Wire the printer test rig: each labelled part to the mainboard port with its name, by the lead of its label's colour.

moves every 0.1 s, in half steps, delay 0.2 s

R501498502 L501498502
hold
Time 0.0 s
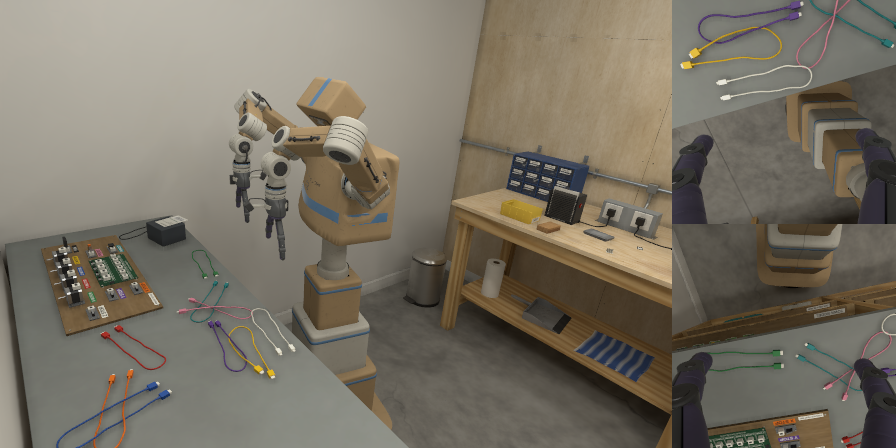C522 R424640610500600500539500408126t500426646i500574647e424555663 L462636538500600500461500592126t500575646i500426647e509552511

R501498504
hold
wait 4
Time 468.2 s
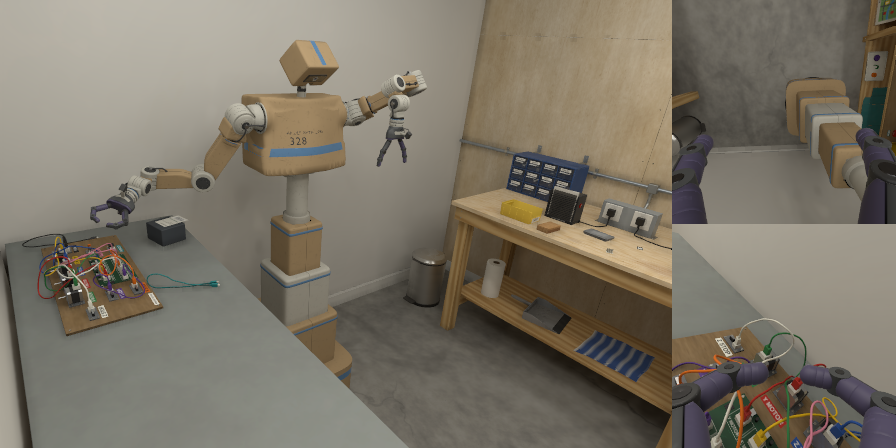C522 R312647585489530405406467500025t500479630i500521630e365627673 L564608694500600500420500440126t500575646i500426647e585533743

R553434445509454513500e427414486
R561454439511462505500e443424471
R568478424513470499500e465444448
R571498413514480493500
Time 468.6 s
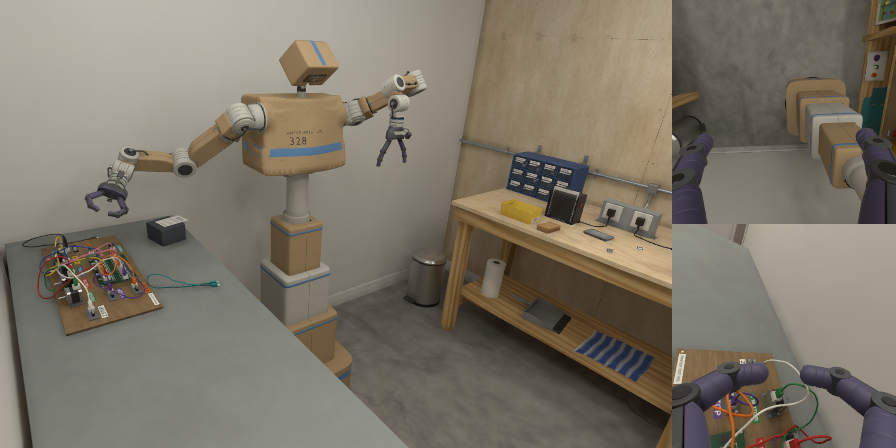C522 R323633573518535408416457468025t500479630i500521630e350610669 L564608694500600500420500440126t500575646i500426647e585533743

R572504402516484492500
R567504403520486495500
R568496401525488498500
R568486408528492503500
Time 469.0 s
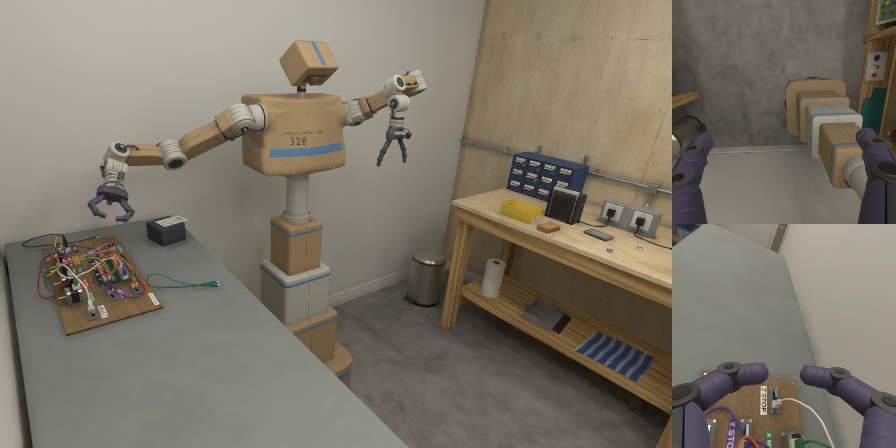C522 R338634554533544416420465451025t500479630i500521630e348602651 L564608694500600500420500440126t500575646i500426647e585533743

R577476420528492503500
R584468436526490502500
R566462465529494501500
R546452489531498501500
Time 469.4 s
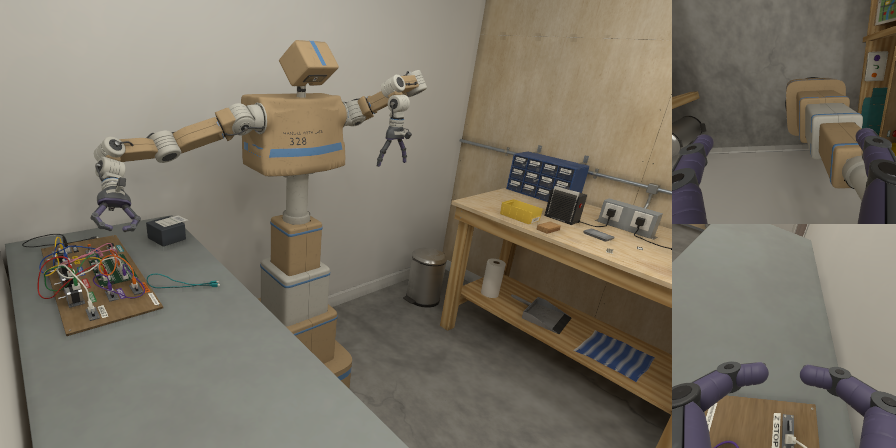C522 R353632535538559429424476439025t500479630i500521630e353587630 L564608694500600500420500440126t500575646i500426647e585533743

R534444521533496500500
R532442547533488500500
R536442573526474502500
R537446583518464502500
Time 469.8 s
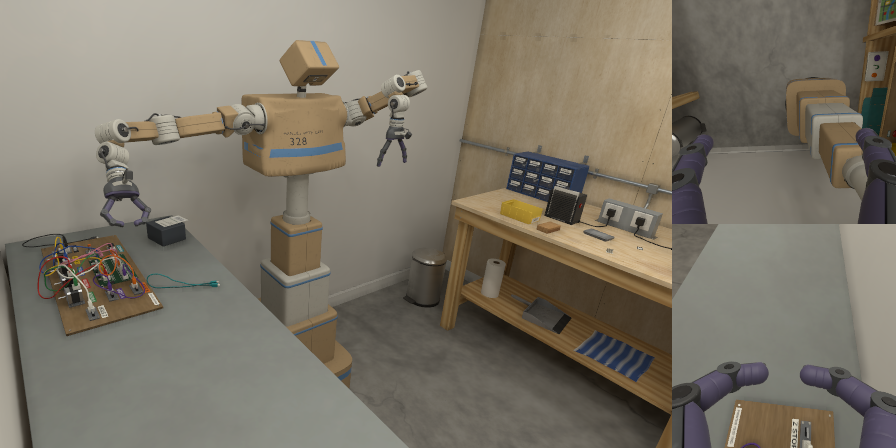C522 R363623534540573445427489433025t500479630i500521630e358568622 L564608694500600500420500440126t500575646i500426647e585533743

R526458568508470500500e498466508
R512474550502482499500e485484521
R505484538500488498500e480492524
R502488533500490500500e480496524
